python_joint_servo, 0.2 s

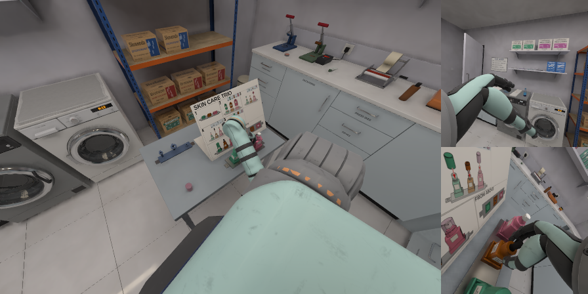R joints -1 10 26 113 28 -144 131, 256 -502 80, 0 0 -100, -37 -93 0, 30, tips 10 19 104, 21 61 106, 6 62 106. L joints -46 55 69 130 118 -44 49, 284 453 470, 65 -61 -46, -76 -51 -40, 81, tips 13 10 103, 18 -89 104, 3 -89 105. Torso joints 410. Base. Head -49 51. Camera 44 -56 657, 41 -47 -78, -75 -66 1
right.servo_j([-0.016, 0.177, 0.449, 1.976, 0.489, -2.513, 2.287])
right.gripper.move(0.030)
right.move_thumb(0.010, 0.019, 0.104)
right.move_index(0.021, 0.061, 0.106)
right.move_middle(0.006, 0.062, 0.106)
left.servo_j([-0.795, 0.965, 1.201, 2.276, 2.052, -0.772, 0.848])
left.gripper.move(0.081)
left.move_thumb(0.013, 0.010, 0.103)
left.move_index(0.018, -0.089, 0.104)
left.move_middle(0.003, -0.089, 0.105)
torso.move(0.410)
base.move(0.000, 0.000, 0.000)
head.move(-0.848, 0.891)

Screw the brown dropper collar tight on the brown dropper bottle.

right.gripper.move(0.032)
right.move_thumb(0.012, 0.017, 0.104)
right.move_index(0.020, 0.061, 0.106)
right.move_middle(0.006, 0.061, 0.106)
head.move(-0.847, 0.891)
